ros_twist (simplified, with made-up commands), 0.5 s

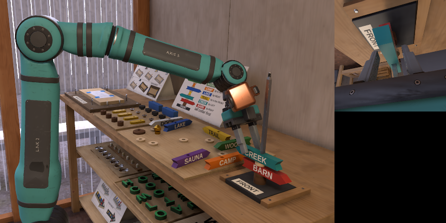R 552 -389 927, -6 -50 -87, 99 -14 1, 44. Camera -241 -982 1288, 61 75 -26, 78 -62 1

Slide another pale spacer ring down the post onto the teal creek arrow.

twist: {linear: {x: 0.104, y: 0.203, z: 0.034}, angular: {x: -0.16, y: 0.03, z: 0.05}}
gripper: {position: 0.058}
